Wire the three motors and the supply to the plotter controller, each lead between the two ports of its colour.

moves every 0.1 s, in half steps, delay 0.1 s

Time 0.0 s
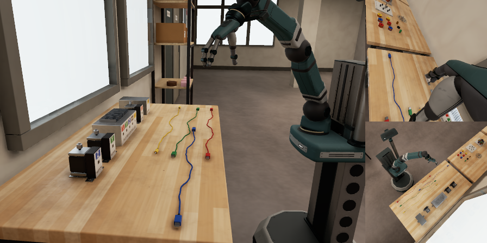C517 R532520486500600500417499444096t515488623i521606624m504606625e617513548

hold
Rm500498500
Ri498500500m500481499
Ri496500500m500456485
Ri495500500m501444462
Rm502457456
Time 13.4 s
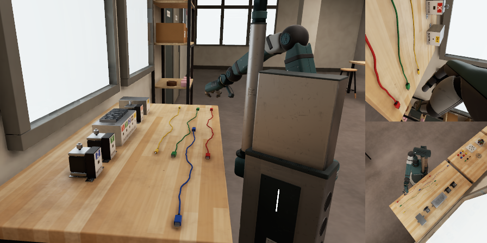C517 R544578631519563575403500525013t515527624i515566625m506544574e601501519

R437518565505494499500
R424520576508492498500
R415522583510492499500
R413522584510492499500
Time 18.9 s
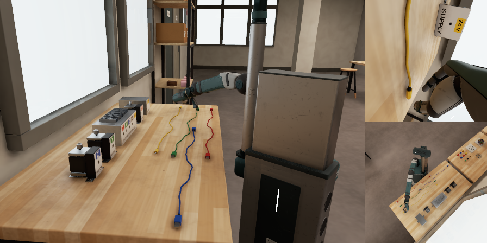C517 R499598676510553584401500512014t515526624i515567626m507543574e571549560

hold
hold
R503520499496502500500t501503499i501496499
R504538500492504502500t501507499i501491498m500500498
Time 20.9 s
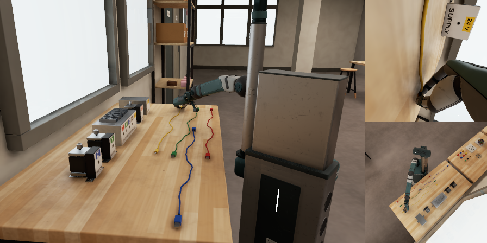C517 R499605677512556582401500514000t515536624i516558625m506544571e570552561

Rm500500497
Rm500500497
Rt502510497i502490497
Rt501503499i501497499m500500501
Rt500499500i500501500
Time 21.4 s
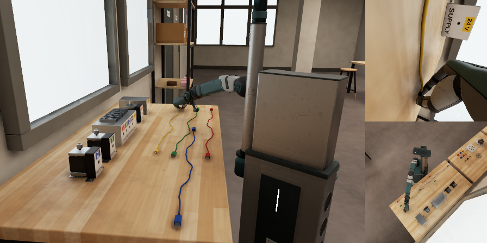C517 R499605677512556582401500514000t515536624i516558625m506544568e570552561

Rt500497500i499503500
Rt500495500i499505500
Rt500491500i499508500m500500502
Rt500493500i499506500
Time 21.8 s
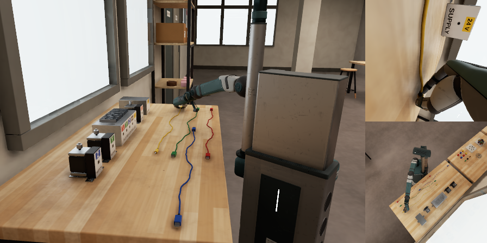C517 R499605677512556582401500514004t515533624i516561625m506544569e570552561

Ri500503500m500500502
Rm500500502
Rm500500502
R500496500m500500502
R499480502m500500502
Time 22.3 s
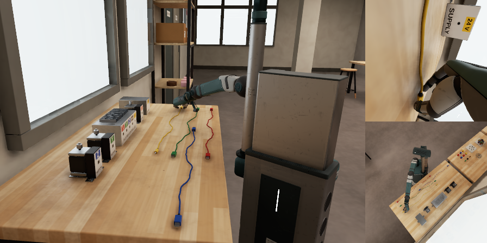C517 R499605677512556582401500514014t515526624i515566625m506544572e570552561

R498464503
R495464509
R492472514
R494486510
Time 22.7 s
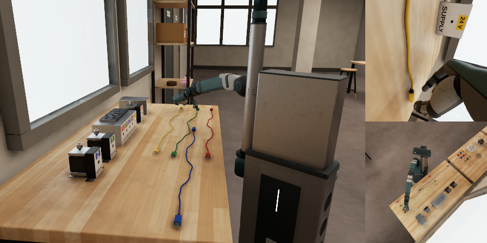C517 R499600678512556582401500514014t515526624i515566625m507544574e570552561

hold
hold
hold
R504512500495502501500
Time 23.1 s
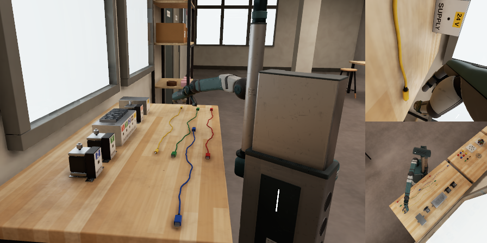C517 R498598679512556582401500514014t515526624i515566625m507544574e570555562

R509522501490504501500t501504499i500496499
R509528501490504501500t501502500i500498500
R507526500495504501500t501504499i501496499
R504522500497502501500t501508498i501492498m500500497
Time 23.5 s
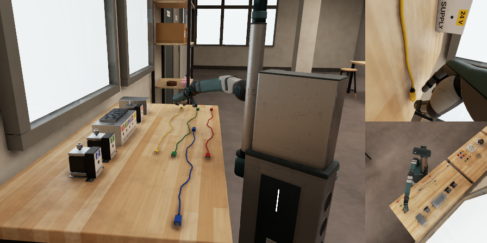C517 R499602679513561578401500517010t515528624i515564625m507544574e570557562

R503520499t500498500i500501500m499500500
R500512500t500501500i500498500
Rt500505499i500495499m500500498
Rt501511497i501490497
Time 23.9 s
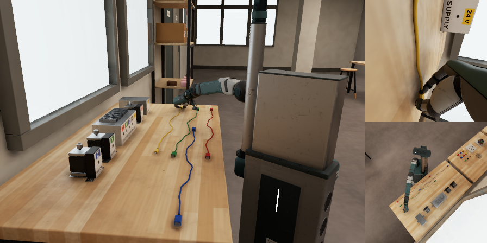C517 R500606679514562578402500517007t515530623i516561624m506544573e570558563

Rt501507498i501493498
Rt501508498i502492497m500500497
Ri501492497m500500497
Ri501491497m500500497
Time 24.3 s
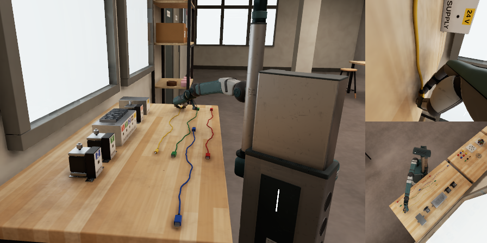C517 R500606679514562578402500517001t516535622i516558624m506544570e570559563

Rm500500497
Rt501508498m500500497
Rm500500497
R501496498m500500497
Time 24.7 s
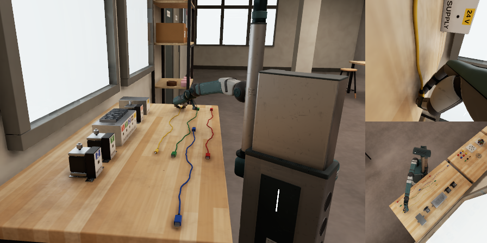C517 R500606679514562577402500517001t515535623i516558624m506544566e570558563

R501472498
R502444497t500507498i501493498m500501498
R510434475t500503500i500497500
R517438450500498500500t500501500i500498500m500501500
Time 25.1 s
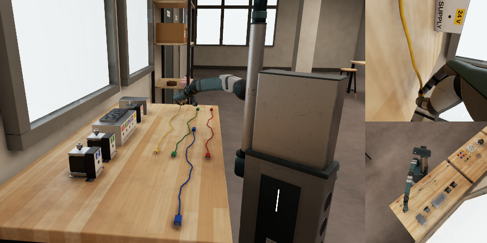C517 R500598678514562577402500517001t515535623i516558624m507545563e570556562

R525452424t500502499i500497499m500500501
R531470410500498500500t501504499i501495498
R534480404498496499500t501506498i501494498
R534480404498496499500t501507498i501493498
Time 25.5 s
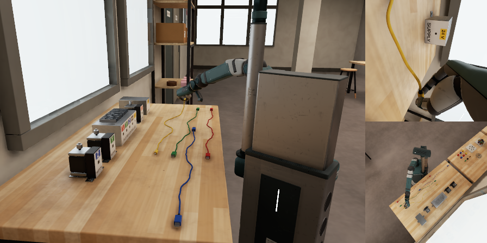C517 R505590664512561578401499516002t515534623i516558624m507545563e576531551

R534480404498496499500t501509497i501492497m500500499
R532480408498496499500t501510497i502491497
R529482417498496499500
R523486432t501510497i502490497
